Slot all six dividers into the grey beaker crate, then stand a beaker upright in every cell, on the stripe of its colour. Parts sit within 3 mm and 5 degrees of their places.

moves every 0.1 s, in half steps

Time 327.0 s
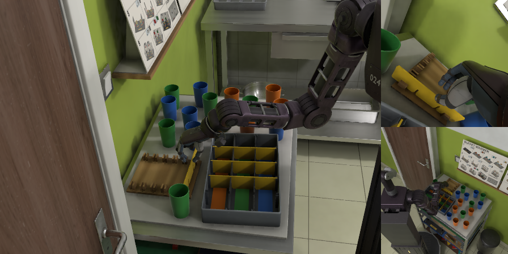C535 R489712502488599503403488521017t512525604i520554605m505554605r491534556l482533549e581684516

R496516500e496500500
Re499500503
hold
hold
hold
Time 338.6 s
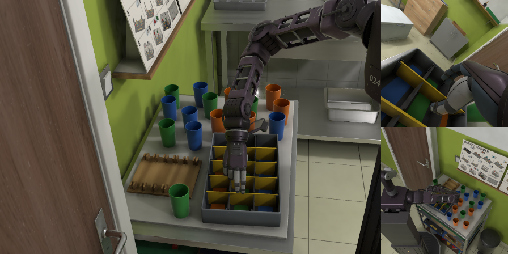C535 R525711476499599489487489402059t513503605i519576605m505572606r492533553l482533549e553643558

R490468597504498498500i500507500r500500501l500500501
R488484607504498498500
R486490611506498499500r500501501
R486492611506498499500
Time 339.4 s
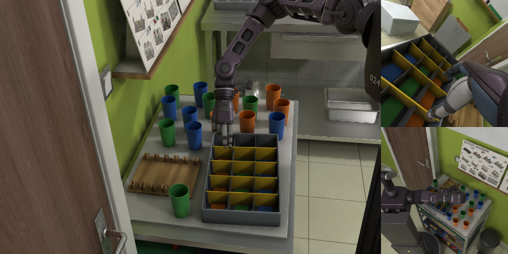C535 R519704520500600495489495401074t513496604i520583605m505582605r492533555l482533550e563620573

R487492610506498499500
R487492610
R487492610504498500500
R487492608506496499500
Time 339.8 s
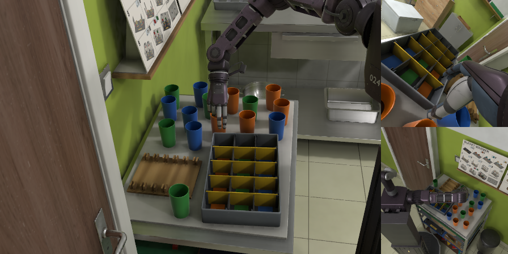C535 R517703540500600497490497401074t513496604i520583605m505582605r492533556l482533550e564615574

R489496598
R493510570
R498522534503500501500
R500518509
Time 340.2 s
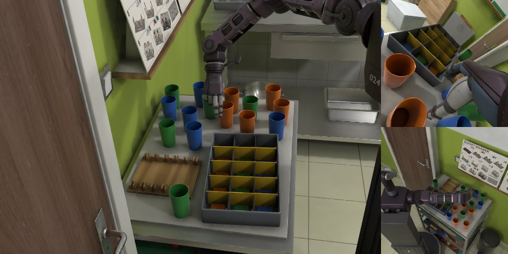C535 R514704558500600499491499400074t513496604i519583605m505582605r492533556l482533550e564618574

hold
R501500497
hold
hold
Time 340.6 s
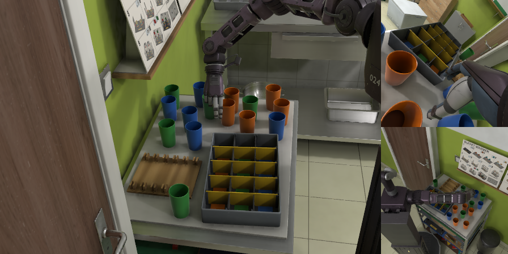C535 R514705558500600500491500400074t513496604i519583605m505582605r492533556l482533550e564619573

R505496506500496500500
R511494519500490500500
R521490536502482499500
R531488552502474499500
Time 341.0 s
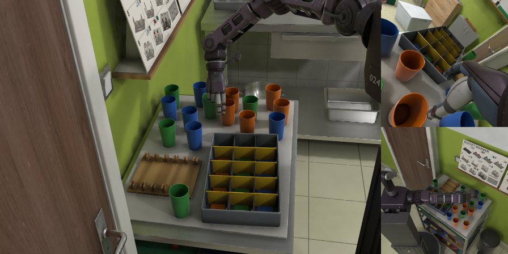C535 R517704563500600500500500400074t513496604i519583605m505582605r492533556l482533550e564619574

R535488561502470499500
R532492558500472500500
R522506538500480500500
R513516518
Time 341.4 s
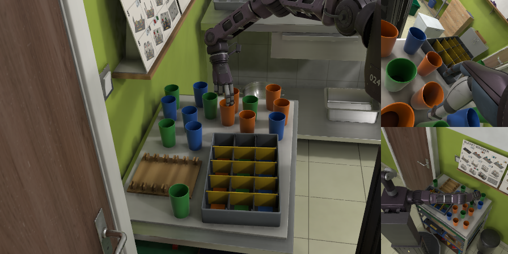C535 R523704574500600500517500401074t513496604i519583605m505582605r492533556l482533550e564621573

R506516504502496499500
hold
hold
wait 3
R500498496
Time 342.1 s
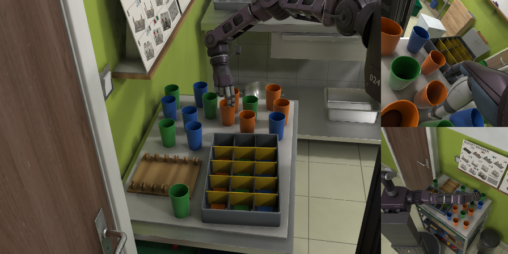C535 R523706574500600501518501402074t513496604i519583605m505582605r492533556l482533550e564623573

hold
hold
hold
R501516497t500505500i500495500m500495500
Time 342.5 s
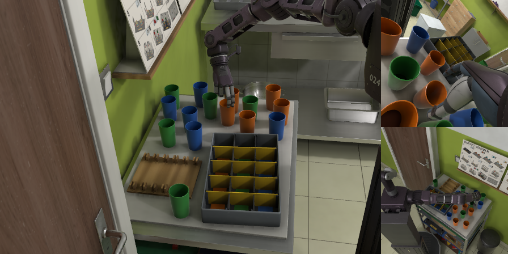C535 R523706574500600501518501402074t513496604i519583605m505582605r492533556l482533550e564623573

R501532497
R501536497497500499500t500505500i500495500m500495500
R501528497t500505500i500495500m500495500
R503516496500500500500t500505500i500495500m500495500
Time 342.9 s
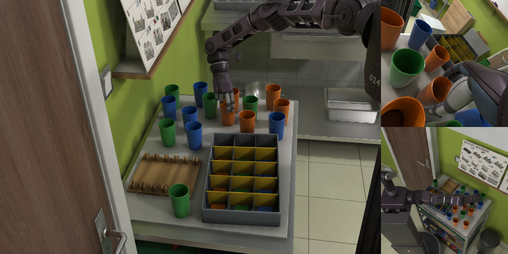C535 R523712574500600499518499402060t513503605i519576605m505576605r492533556l482533550e562630570

R503504496t500505500i500495500m500495500
Rt500505500i501495500m500495500
Rt500505500i501495500m500495500
Ri500495500m500495500
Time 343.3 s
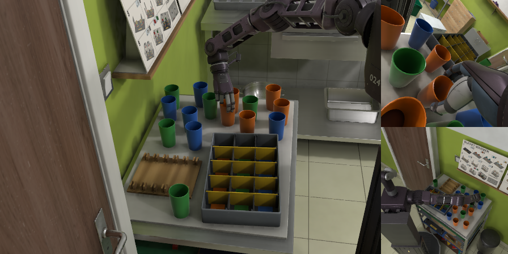C535 R523713574500600500518500402050t513507605i520570605m505570605r492533556l482533550e562631570

Rt500499500i500495500m501500500
Rt500505500i499498500m500498500
Rt500512499i499497499m500496499r500500498l500501498
Rt501518499i499495500m500493499l501500498
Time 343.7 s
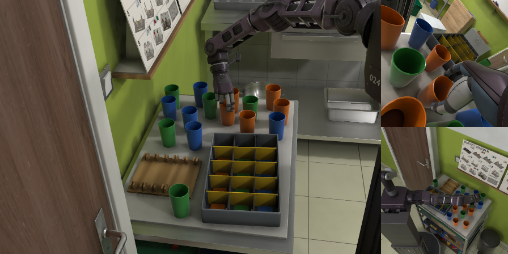C535 R523713574500600500518500402049t513508604i520569605m505570605r492533555l482533549e562631570

Ri500494500m500493499r500500497
R501490497t501516498i500491499m500491498l501500498
R501474497r500500498
R499450489i499491499r500500498l500500498
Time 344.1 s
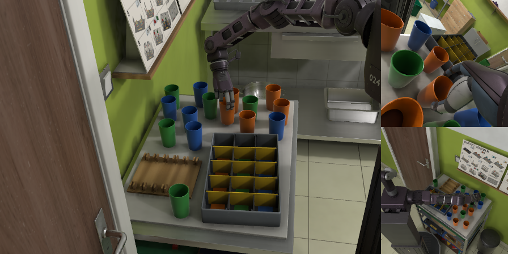C535 R523710574500600500518500402047t513509605i520568605m505569605r492533552l483533547e563629571

R499426474m500492499r500500498l500500498
R495420447500502500500
R492436417r500500498l500500498
R487462398
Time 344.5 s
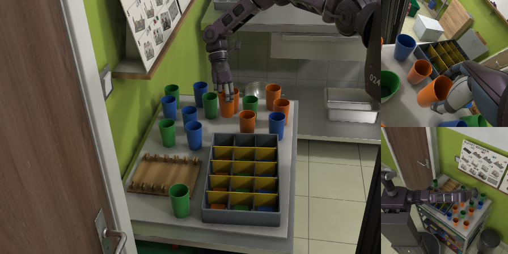C535 R521696562500600501517500401047t513509605i520568605m505569605r492533550l482533545e565612575

R485484388
R483496384498502501500r500501498l500501499
R482500382
R483500384500502500500
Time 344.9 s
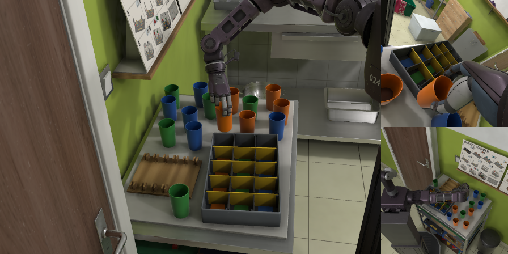C535 R518695540500600500516500401047t513509605i520568605m505569605r492534548l482534543e564613574

R485500383500502500500
R485500383r499501499l500501499e478550482
R485498383498502501500
R483498384498504501500
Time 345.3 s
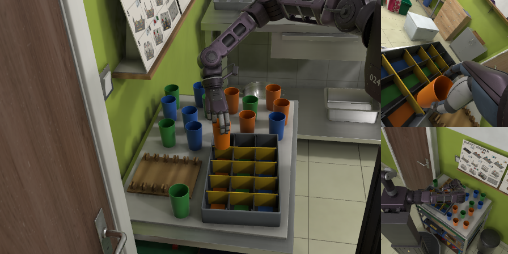C535 R515695517500600500515500401047t513509605i520568605m505569605r491535547l482535543e560622571

R484500386
R484500386r500501500
R485500388500502500500
R486500385
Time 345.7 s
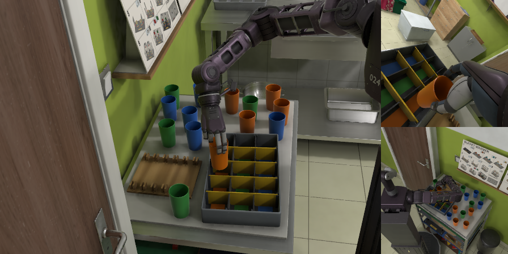C535 R511696494500600500514500401047t513509605i520568605m505569605r492535547l482535542e553634562

R486500385500502500500
R487500387500502500500
R486500390
R489500406
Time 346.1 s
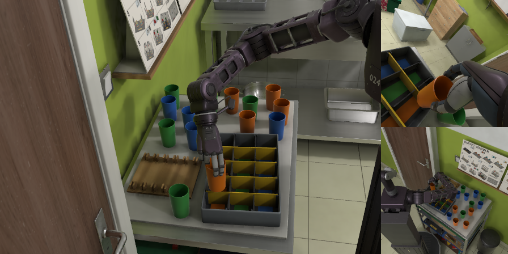C535 R508696472501600501513500401047t513509605i520568605m505569605r492536547l482535542e544644547

R493500433498502501500
R497498461e486502475
hold
hold
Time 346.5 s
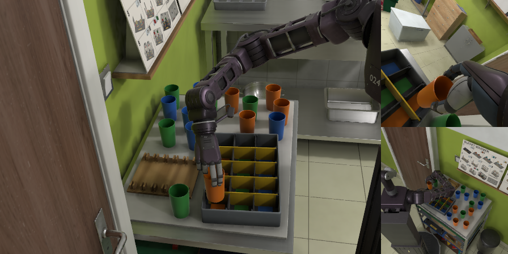C535 R507696465500600500512500401047t513509605i520568605m505569605r492536547l482535542e541645540

hold
hold
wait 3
R503500501
hold
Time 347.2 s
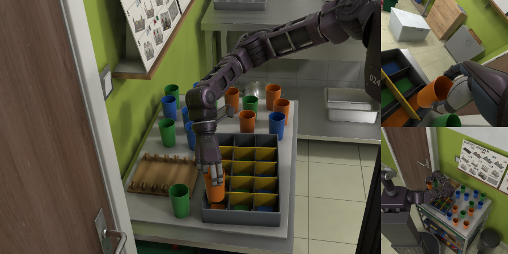C535 R507696465500600500512500401047t513509605i520568605m505569605r492536547l482535542e541645540

hold
hold
R504516498501500502500
R504534498
R503558496
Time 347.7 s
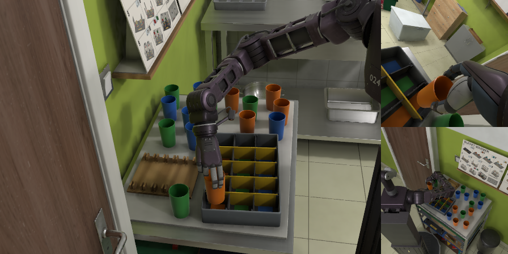C535 R507700465500600500512500401047t513509605i520568605m505569605r492536547l482535542e541647540

R501568497
R502560499
R502538499
R502516499
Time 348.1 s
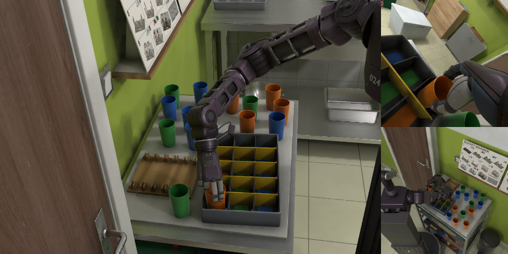C535 R507711465500600500512500401047t513509605i520568605m505569605r492536547l482535542e543652537

hold
R504500498503500501500
hold
hold
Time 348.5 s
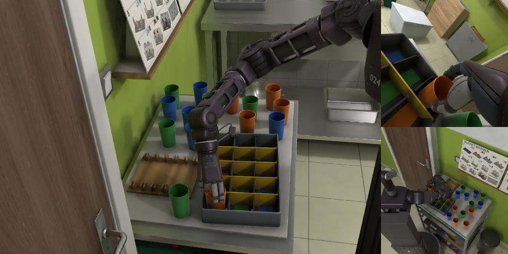C535 R507712465500600501512501401047t513509605i520568605m505569605r492536547l482535542e543652536

R502500499500500500500
Rt501508500i499496500m500496500
Rt500501500i500499500m500499500
Rt500498500i500502500m500502500
Rt500496500i500504500m500504500
Rt500490500i500511500m500511500r500500501l500500501
